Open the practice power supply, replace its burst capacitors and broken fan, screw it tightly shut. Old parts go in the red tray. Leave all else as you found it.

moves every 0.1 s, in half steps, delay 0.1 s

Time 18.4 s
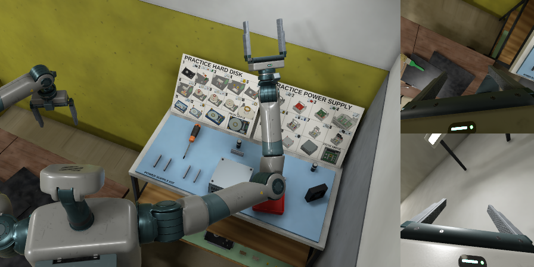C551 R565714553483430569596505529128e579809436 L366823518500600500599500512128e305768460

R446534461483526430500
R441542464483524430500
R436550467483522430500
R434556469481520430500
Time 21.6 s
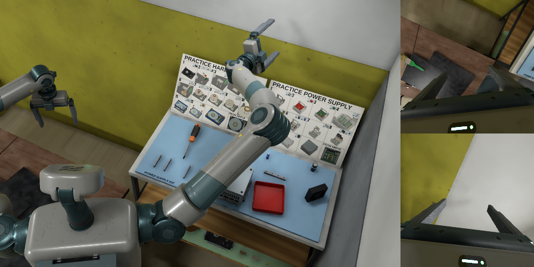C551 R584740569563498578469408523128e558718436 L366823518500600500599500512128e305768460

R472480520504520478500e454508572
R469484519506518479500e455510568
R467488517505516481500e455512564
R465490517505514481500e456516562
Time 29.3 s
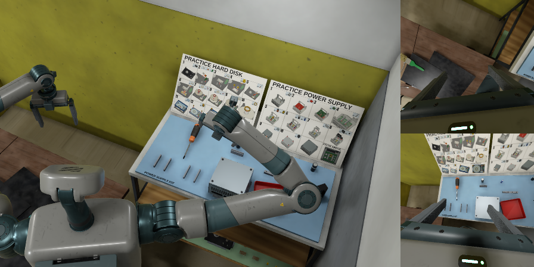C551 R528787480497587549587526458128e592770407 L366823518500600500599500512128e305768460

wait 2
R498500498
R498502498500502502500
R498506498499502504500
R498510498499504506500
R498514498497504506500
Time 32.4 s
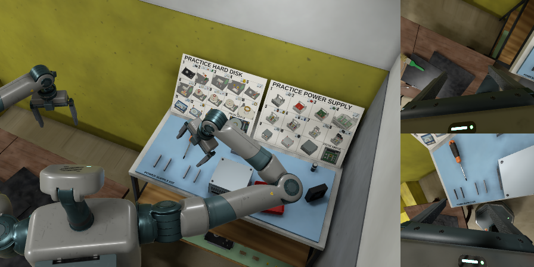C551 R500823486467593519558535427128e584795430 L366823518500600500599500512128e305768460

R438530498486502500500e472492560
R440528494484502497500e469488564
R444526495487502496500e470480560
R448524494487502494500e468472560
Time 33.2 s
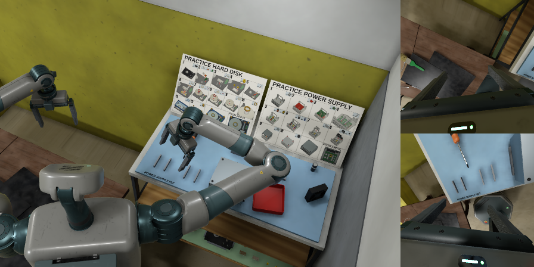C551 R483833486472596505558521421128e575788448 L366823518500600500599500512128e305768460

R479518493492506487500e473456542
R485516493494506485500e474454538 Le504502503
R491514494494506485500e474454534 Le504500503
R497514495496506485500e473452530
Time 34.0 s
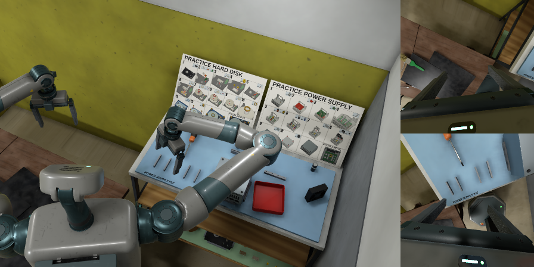C551 R480838485488599500554507416128e568774457 L366823518500600500599500512128e305768460

R512506498500508488500e482464513
R512504498500506488500e484464512
R512504498500506490500e484466510
R510502500500506490500e484472512
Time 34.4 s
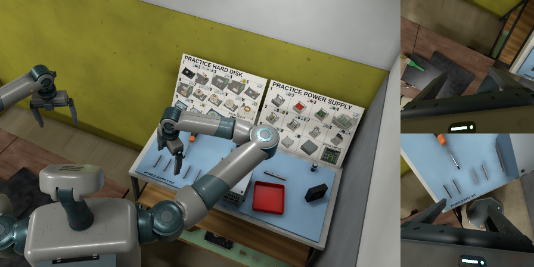C551 R482840485495600500551503414128e566768459 L366823518500600500599500512128e305768460

R510502500e489478506
R508500499499504494500e491484507
R506500499e491486505
R504500499501502496500
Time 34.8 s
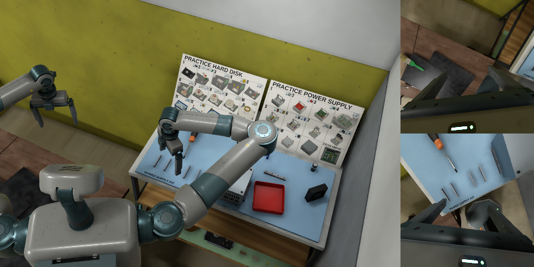C551 R483840485499600499549500413128e565765460 L366823518500600500599500512128e305768460

R502498498
hold
hold
hold
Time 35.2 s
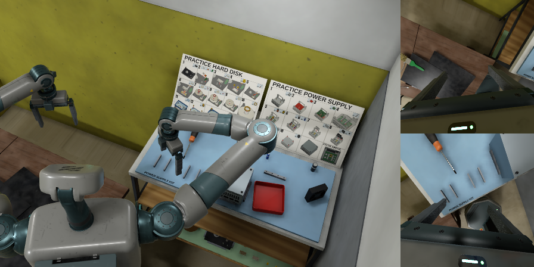C551 R484840485500600500549500413128e564764460 L366823518500600500599500512128e305768460

L516494499499498494500
L534490502496494485500
L562486504492490474500
L580482509489488466500
L594478509488486460500
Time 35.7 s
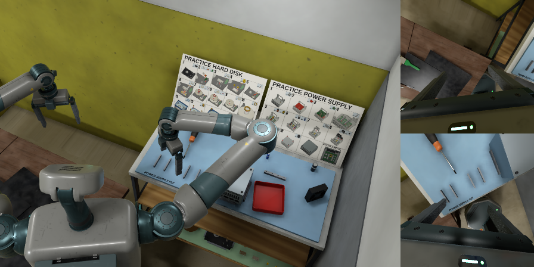C551 R484840485500600500549500413128e564764460 L371822519508600498599492515128e307770462

L600474510489484456500
L602472510487482455500
L604472511487482453500
L603472513487484453500
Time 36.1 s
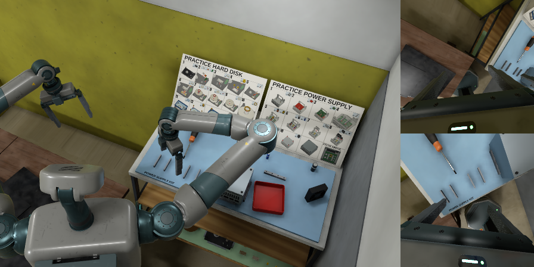C551 R484840485500600500549500413128e564764460 L387819521531595492593472525128e311774465

L603472513487484453500
L603470513487484455500
L601470512487482455500e526542516
L601468512489482456500e524544514
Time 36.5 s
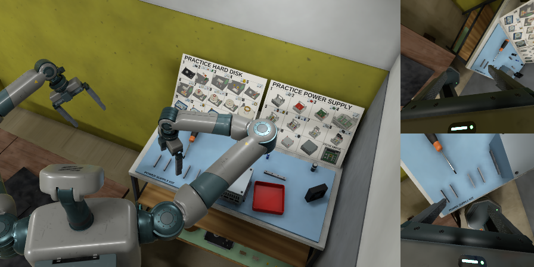C551 R484840485500600500549500413128e564764460 L403814523553584490581453535128e315781467

L601468512489482454500e524546514
L599466514487482453500
L599466514487484453500
L597466516487484455500
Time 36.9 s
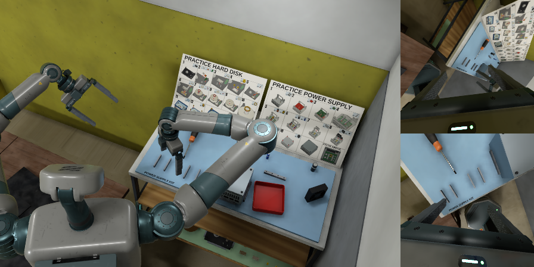C551 R484840485500600500549500413128e564764460 L419810525573568490564438546128e318788469

L597466514487484455500
L597466516487482455500
L597464516487482453500
L595464515487482453500
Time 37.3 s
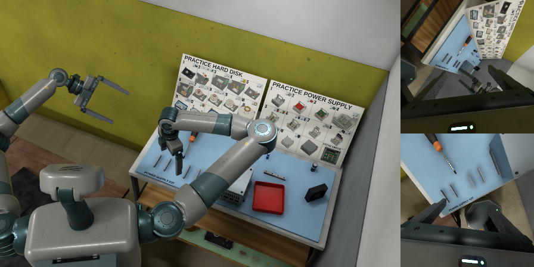C551 R484840485500600500549500413128e564764460 L435805528587548493543429556128e323797471

L595464515489482454500
L590464517489484456500
L585466516489484458500
L569470513490486464500
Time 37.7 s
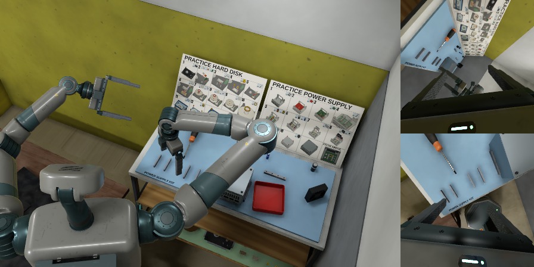C551 R484840485500600500549500413128e564764460 L450800531597526499520425563128e331808471

L551478508492490472500
L530484505
L514492502499496492500
hold
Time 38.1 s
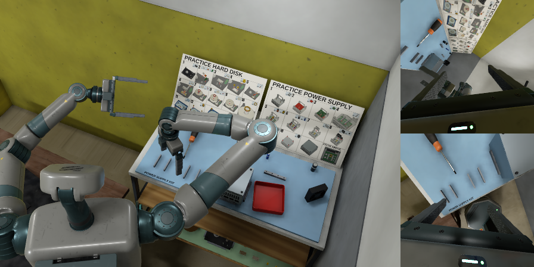C551 R484840485500600500549500413128e564764460 L458796533599512503507426567128e335814471

hold
hold
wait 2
L497496495
L497496493
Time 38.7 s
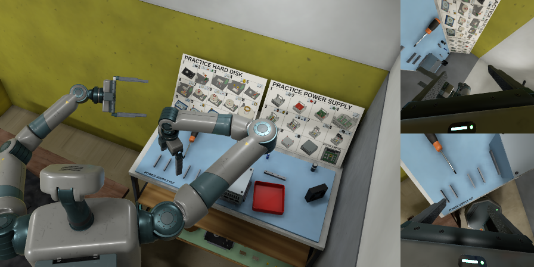C551 R484840485500600500549500413128e564764460 L459797533599511504505426567128e335814471

L497494493
hold
hold
hold
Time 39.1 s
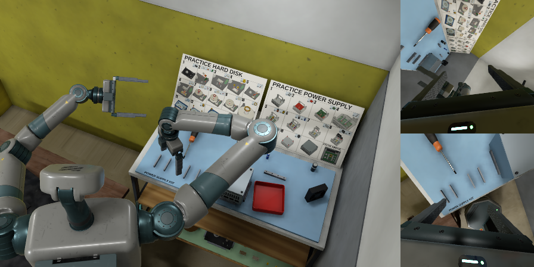C551 R484840485500600500549500413128e564764460 L458796532599511504505426567128e335814471

hold
L499496496e502496502
L501492496498500498500e504496503
L503486494497500493500e504496503
L506478491495502491500e506498503
L508470489494502489500e508498503
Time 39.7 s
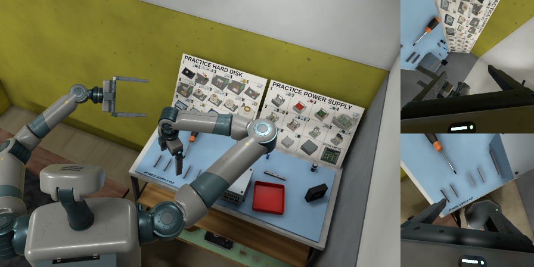C551 R484840485500600500549500413128e564764460 L459795532599509504504427568128e335813471

L510460487490502484500e508498503
L514454488489500482500e508498503
L514446488485500477500e508498503
L516440488484500475500e510498504
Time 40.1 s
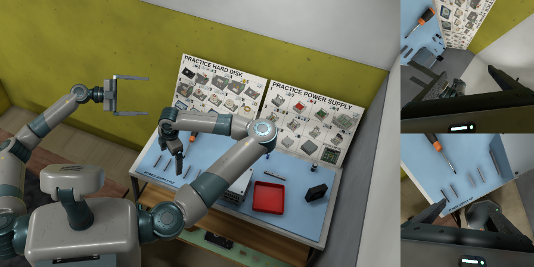C551 R484840485500600500549500413128e564764460 L461789531600502503499430571128e335813472

L516436488482500473500e510498504
L516432490478500472500e512496504
L513428494474498471500e511494506
L512428500470498471500e512496504
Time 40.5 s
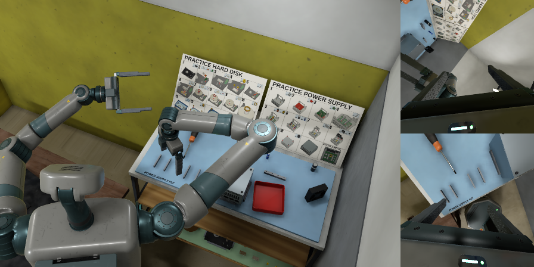C551 R484840485500600500549500413128e564764460 L464780530599488504490439578128e336811472

L512430504466496470500e513496506
L511434510464496470500e513498504
L510438514460494469500e513494506
L509446520456494471500e515494507
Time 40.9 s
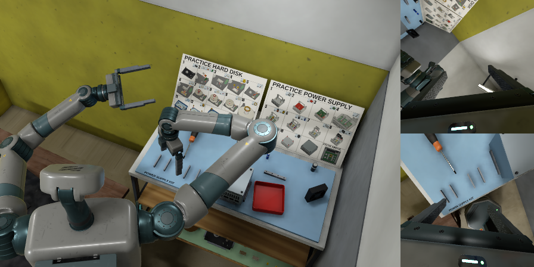C551 R484840485500600500549500413128e564764460 L466769531596474509480456588128e338810473

L510458526452494474500e513492506
L509470530447494477500e513492506
L513482534444494481500e515492507
L517498533442494484500e515492507
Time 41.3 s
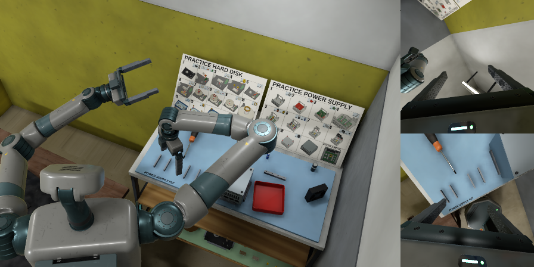C551 R484840485500600500549500413128e564764460 L468763535591464520473484595128e339809474

L521514532439494490500e515492507
L526534529436494494500e513490506
L530550525433496499500
L535570520430496505500
